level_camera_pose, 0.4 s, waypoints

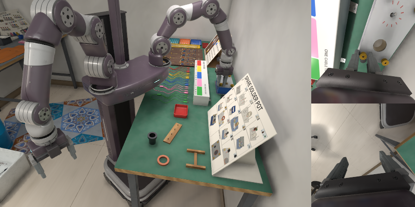R -329 542 403, 0 100 0, 70 0 71, 94. L 421 606 1062, 0 100 0, 100 0 -4, 27. Base. Camera 1482, 0 58 81, 100 0 0
R418636351500600500570500571094 L605651516500600500600500496027 B500500500

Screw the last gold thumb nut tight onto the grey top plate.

L605651516500600500566500575027
